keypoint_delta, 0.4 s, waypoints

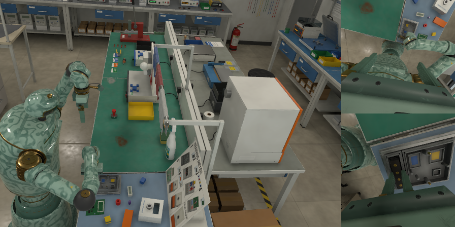R -312 1270 1073, 0 100 0, 99 0 10, 19. L -344 853 1141, 0 100 0, 12 0 -99, 110. Base. Camera 2107, 6 58 81, 100 -9 0

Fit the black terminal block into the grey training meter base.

R500506499508500501492500500 L500500500 B500500500
